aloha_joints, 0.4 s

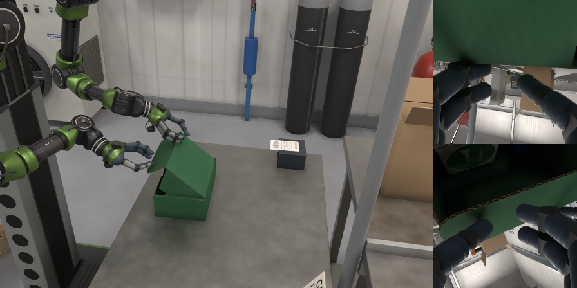R joints -69 -27 117 -62 -86 -4, 362 -2 189, 83 42 -38, -32 90 28, 22, tips 0 -20 145, 12 19 146, -12 19 146. L joints -31 -30 124 -63 -60 -37, 449 125 217, 83 -29 -47, 33 94 0, 23, tips 0 20 146, 12 -21 147, -12 -19 146. Torso joints 719. Base. Camera 775 -1082 943, -14 84 -52, 98 17 1
[-0.546, -0.530, 2.165, -1.095, -1.044, -0.640, 0.18, 0.000, 0.020, 0.146, 0.012, -0.021, 0.147, -0.012, -0.019, 0.146, -1.199, -0.477, 2.048, -1.078, -1.508, -0.062, 0.17, 0.000, -0.020, 0.145, 0.012, 0.019, 0.146, -0.012, 0.019, 0.146, 0.719, 0.000, 0.000, 0.000]

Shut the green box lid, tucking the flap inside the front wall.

[-0.525, -0.540, 2.164, -1.091, -1.013, -0.644, 0.18, 0.000, 0.020, 0.146, 0.012, -0.020, 0.148, -0.012, -0.019, 0.146, -1.182, -0.460, 2.005, -1.078, -1.471, -0.053, 0.17, 0.000, -0.021, 0.146, 0.012, 0.018, 0.146, -0.012, 0.018, 0.146, 0.719, 0.000, 0.000, 0.000]
